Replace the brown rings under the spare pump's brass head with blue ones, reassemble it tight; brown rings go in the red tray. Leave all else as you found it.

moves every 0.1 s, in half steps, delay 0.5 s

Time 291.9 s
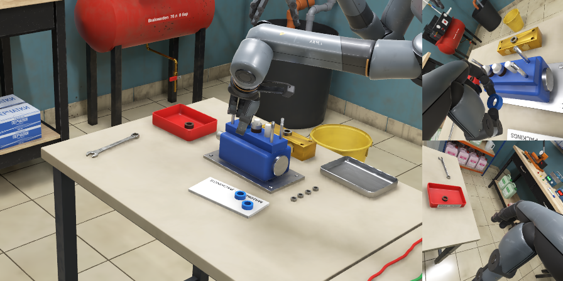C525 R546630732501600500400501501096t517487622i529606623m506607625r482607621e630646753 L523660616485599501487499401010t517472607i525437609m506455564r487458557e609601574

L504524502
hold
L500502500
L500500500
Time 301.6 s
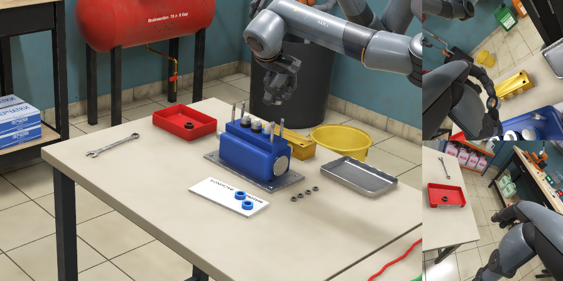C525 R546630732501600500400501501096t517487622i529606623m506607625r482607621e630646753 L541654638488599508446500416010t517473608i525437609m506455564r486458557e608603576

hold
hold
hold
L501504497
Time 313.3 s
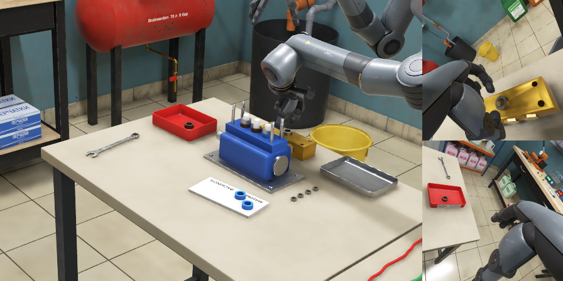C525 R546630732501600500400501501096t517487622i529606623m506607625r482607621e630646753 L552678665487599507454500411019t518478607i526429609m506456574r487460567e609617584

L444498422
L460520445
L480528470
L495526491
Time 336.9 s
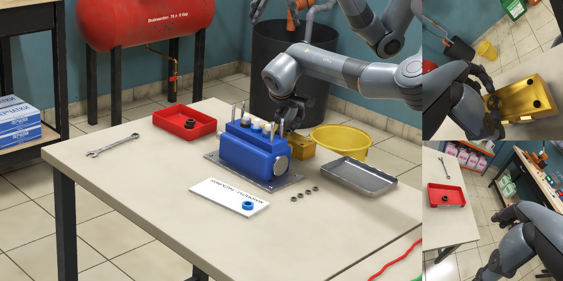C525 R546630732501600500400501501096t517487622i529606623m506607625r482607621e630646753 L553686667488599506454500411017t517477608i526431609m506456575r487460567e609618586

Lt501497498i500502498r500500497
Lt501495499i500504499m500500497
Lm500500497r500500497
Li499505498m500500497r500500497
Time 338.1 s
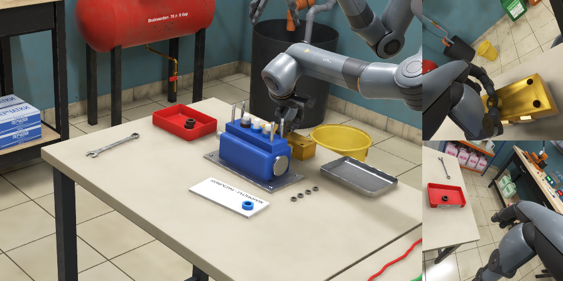C525 R546630732501600500400501501096t517487622i529606623m506607625r482607621e630646753 L553686667488599506454500411010t517473607i525437609m506456569r487460561e609618586

L459422440m500499499r500499499
L455428436
L451444431
L445464424
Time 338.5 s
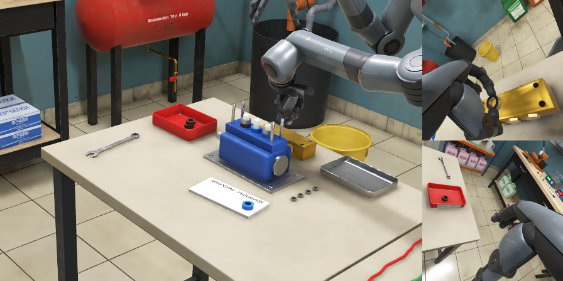C525 R546630732501600500400501501096t517487622i529606623m506607625r482607621e630646753 L551675664487599506455500411010t517473608i525437609m506456565r487459558e608614583

L447492427
L462522448
L480538470
L493534488
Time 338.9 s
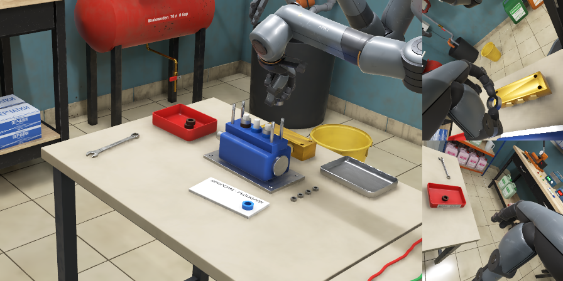C525 R546630732501600500400501501096t517487622i529606623m506607625r482607621e630646753 L543660653487599507454500411010t517473608i525437609m506455564r487458557e607605578

L499522498
L501510502
hold
hold
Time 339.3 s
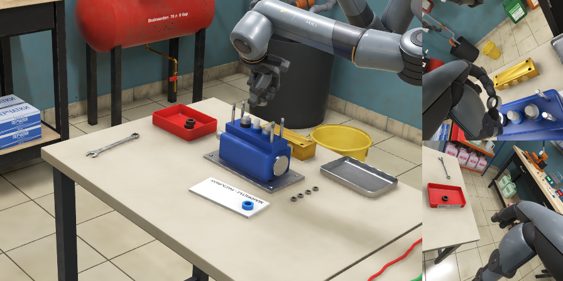C525 R546630732501600500400501501096t517487622i529606623m506607625r482607621e630646753 L532656636488599507455501411010t517473608i525437609m506455564r486458557e604603579

hold
L500504500
L499508498
L499510498
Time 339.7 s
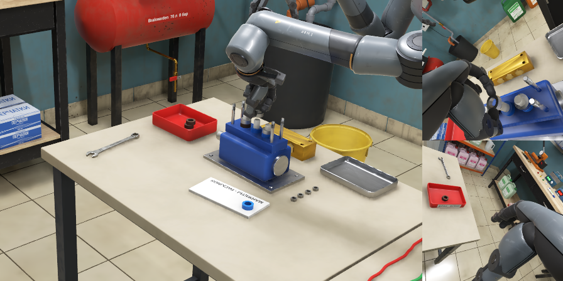C525 R546630732501600500400501501096t517487622i529606623m506607625r482607621e630646753 L531661635488599506455500411010t517473608i525437609m506455564r486458557e603604580

L500510500
L500510500
L502510499
L502514499
L500518500
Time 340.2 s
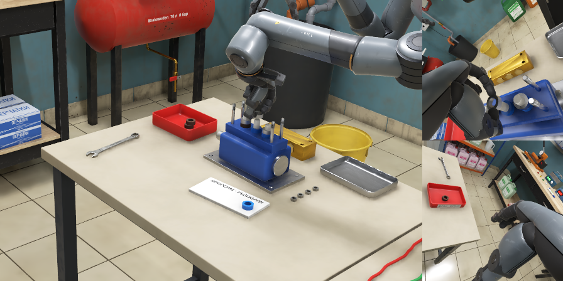C525 R546630732501600500400501501096t517487622i529606623m506607625r482607621e630646753 L530662635488599506455500411010t517473608i525437609m506455564r486458557e603605580

L500518500
L500516500t501497499i499504499e498500501
Lt501499500i500501500
L500502500t500501500i500499500
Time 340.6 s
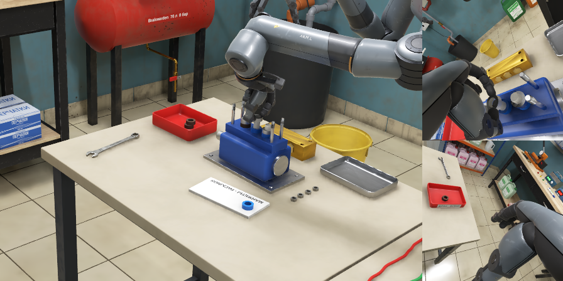C525 R546630732501600500400501501096t517487622i529606623m506607625r482607621e630646753 L530664635488599506455500411010t517473608i525437609m506455564r486458557e603606581

Lt500502500
Lt499503500i500498499
Lt500503500i500498500
Lt500504500i500494500m500500502r500501502
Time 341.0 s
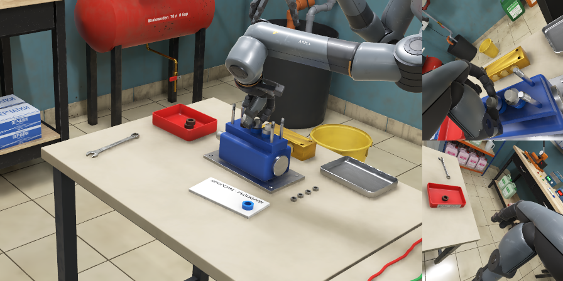C525 R546630732501600500400501501096t517487622i529606623m506607625r482607621e630646753 L530668635488599506454500411010t517473608i525437609m506455564r486458557e603607581

Lm500501505r500501505
Lm500500506r500501505
Lt501500500m500500506r500501506
Lm500500505r500501505
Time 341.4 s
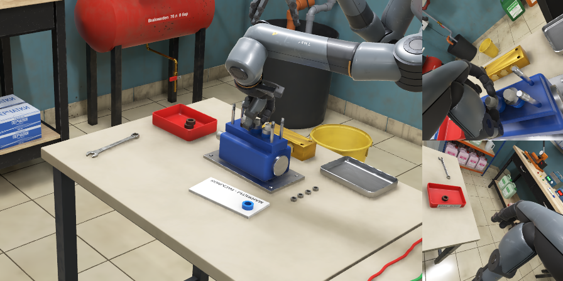C525 R546630732501600500400501501096t517487622i529606623m506607625r482607621e630646753 L530668635488599506455500411013t517475608i526435609m506455564r486458557e603606581

Lm500501505r500501504
hold
Lr500500501
Lr500500501
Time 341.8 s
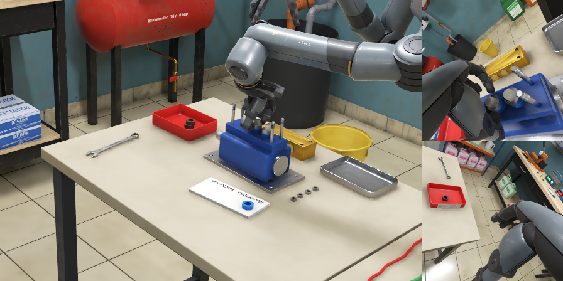C525 R546630732501600500400501501096t517487622i529606623m506607625r482607621e630646753 L530668635488599506455500411019t517478608i526430609m506456568r487459561e603606581

L500496500
L500480500
L500464500
L500464500
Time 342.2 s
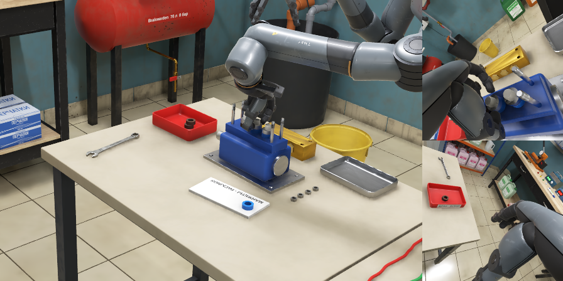C525 R546630732501600500400501501096t517487622i529606623m506607625r482607621e630646753 L530668635488599506455500411019t517478608i526429609m506456574r487460566e603606581

L501472502
L501486502
L500496500
hold
hold
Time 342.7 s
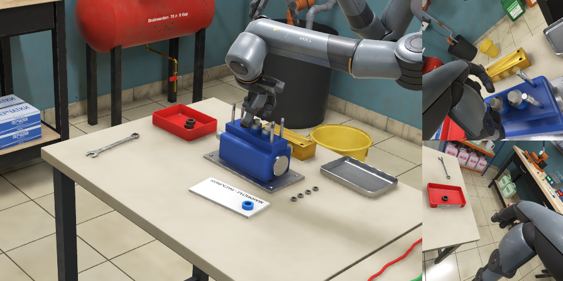C525 R546630732501600500400501501096t517487622i529606623m506607625r482607621e630646753 L530666635487599506455500411019t517478608i526429609m506456575r487460567e603605580

L500480500500494500500
L499462503500484500500
L499470503500464500500
L498488504500446500500
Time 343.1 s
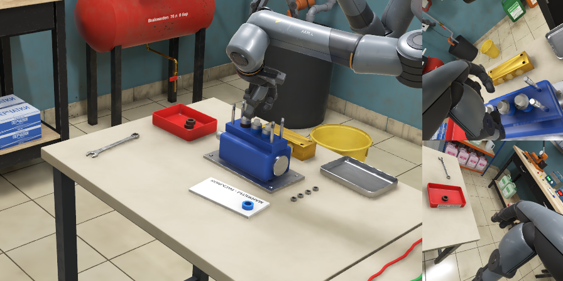C525 R546630732501600500400501501096t517487622i529606623m506607625r482607621e630646753 L531661635487599506455500411019t517478608i526429609m506456575r487460567e603604580

L499496505500436500500
L497498507500434500500e541486471
L497500507500434500500
L496500505500436500500
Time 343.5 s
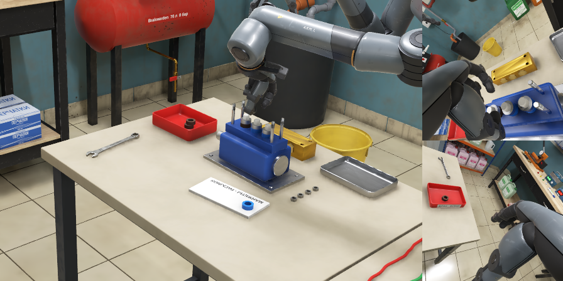C525 R546630732501600500400501501096t517487622i529606623m506607625r482607621e630646753 L530657635487599506460500409019t517478608i526429609m506456575r487460567e604602578

L496502505500436500500
L497502507501434502500
L495500508501434502500
L494498506500434500500
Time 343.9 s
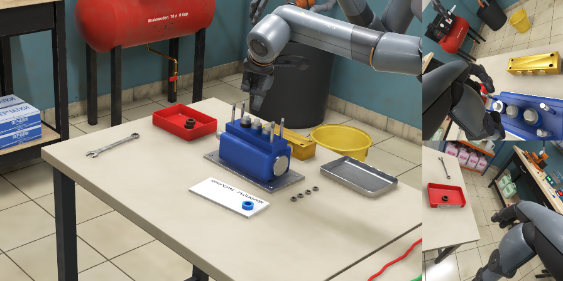C525 R546630732501600500400501501096t517487622i529606623m506607625r482607621e630646753 L530655636486599499503500400019t517478608i526429609m506456575r487460567e613601572

L494500506500434500500
L494502506500434500500
L494502506498434501500
L495500503498432501500
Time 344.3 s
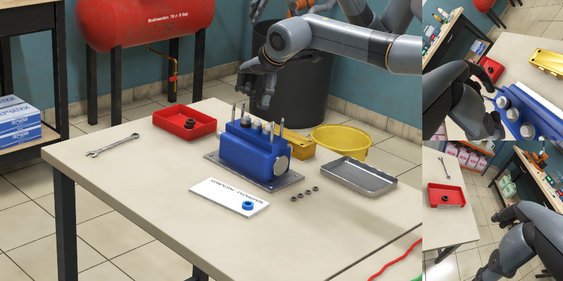C525 R546630732501600500400501501096t517487622i529606623m506607625r482607621e630646753 L529655637488599493550500413019t517478608i526429609m506456575r487460567e619600569

L495500503498434501500
L493502504500434500500
L493502504500434500500
L493502504497434499500
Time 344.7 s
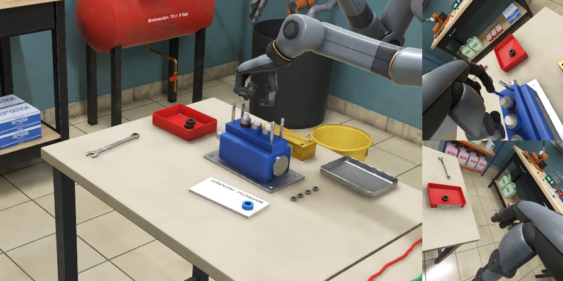C525 R546630732501600500400501501096t517487622i529606623m506607625r482607621e630646753 L528655638493599489585500447019t517478608i526429609m506456575r487460567e621608572

L495502503497434499500
L495504503499438498500
L495512503499448498500
L497520502497462499500
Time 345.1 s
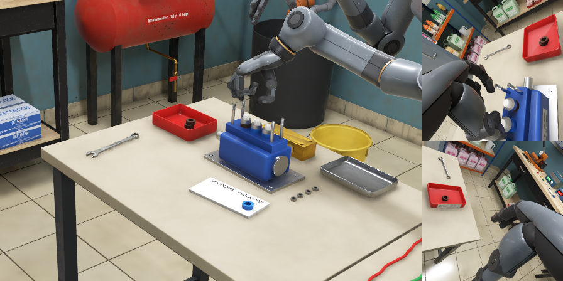C525 R546630732501600500400501501096t517487622i529606623m506607625r482607621e630646753 L527655639499599487600500494019t517478608i526429609m506456575r487460567e617619581

L498524501497480499500
L500524500500494500500
L502514499
hold
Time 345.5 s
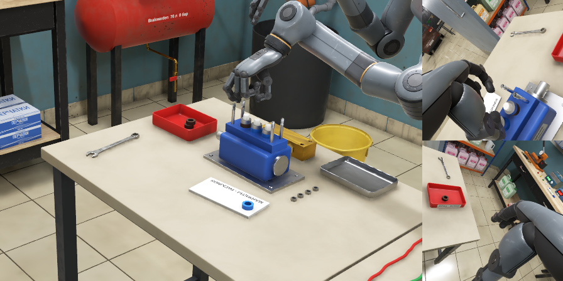C525 R546630732501600500400501501096t517487622i529606623m506607625r482607621e630646753 L526656639505599488591500541019t517478608i526429609m506456575r487460567e610626593

hold
hold
L500524500
L499542498
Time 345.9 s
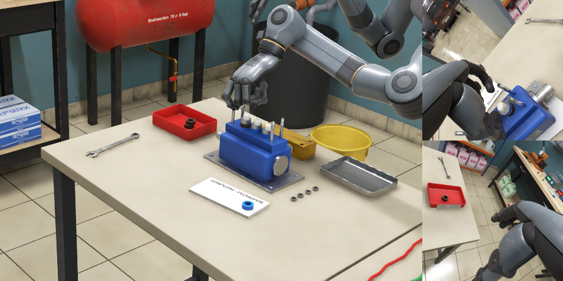C525 R546630732501600500400501501096t517487622i529606623m506607625r482607621e630646753 L525661640508599488582500557019t517478608i526429609m506456575r487460567e608629599

L499538498
L500520500
hold
hold
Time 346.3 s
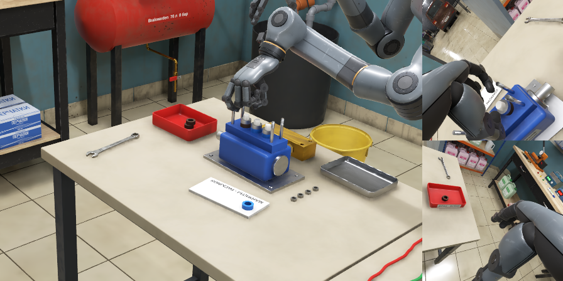C525 R546630732501600500400501501096t517487622i529606623m506607625r482607621e630646753 L526661640507599488582501557019t517478608i526429609m506456575r487460567e609629599

L500500500t500497500i500503500
Lt500495500i500505500
hold
Li500505500
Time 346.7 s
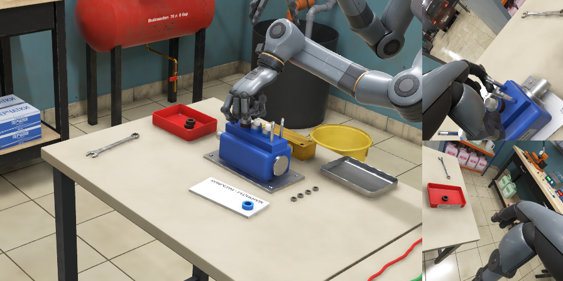C525 R546630732501600500400501501096t517487622i529606623m506607625r482607621e630646753 L525668640508599488582500557019t517478608i526429609m506456575r487460567e610630599

Lt500501500i500505500
Lt500503500i500505500
Lt500501499i500501499
Lt500497499i500502498m500500498r500500498
Lt500498499m500500497r500500497
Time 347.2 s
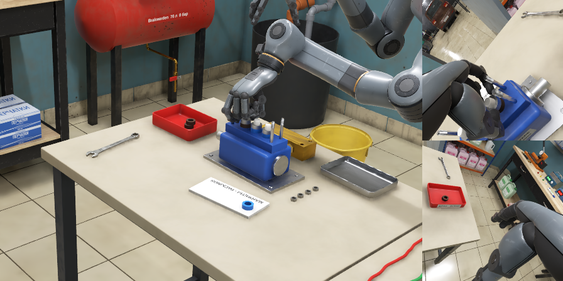C525 R546630732501600500400501501096t517487622i529606623m506607625r482607621e630646753 L525668640508599488582500557013t517474608i526433609m506456575r487460567e610630599

Lt500498500
Lt500498500i500502500m500500497r500500497
Lm500500497
Lr500499498
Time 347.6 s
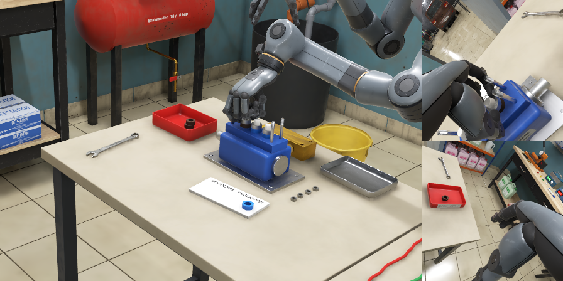C525 R546630732501600500400501501096t517487622i529606623m506607625r482607621e630646753 L525668640508599488582500557013t517476608i525437609m506456575r487460567e610630599

hold
L500496500
L500492500
L500486500t501498499i500504499m500500499r500500499
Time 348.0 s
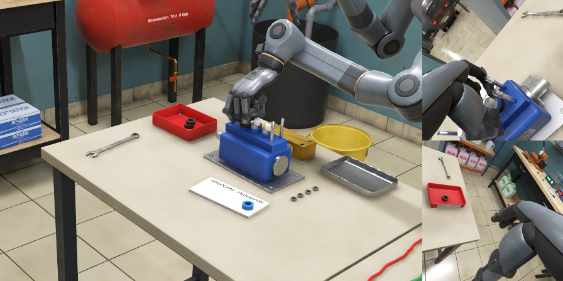C525 R546630732501600500400501501096t517487622i529606623m506607625r482607621e630646753 L525668640508599488582500557011t517474608i525437608m506456572r487460564e610630599

L500482500
L500478500t500497499
L502472499i500504499m500500499e492490495
L503456501i500504498e487486494
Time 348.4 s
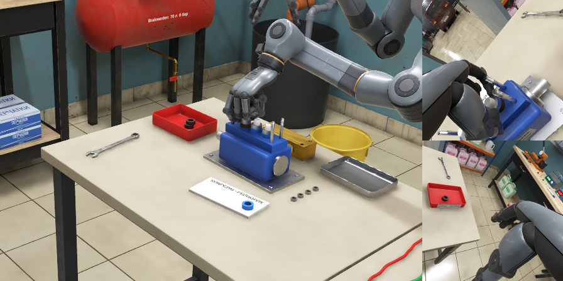C525 R546630732501600500400501501096t517487622i529606623m506607625r482607621e630646753 L525668640508599488582500557010t517473608i525437609m506456569r487459562e610630599

L509444506
L539458533
L568488559
L579532569r500499499
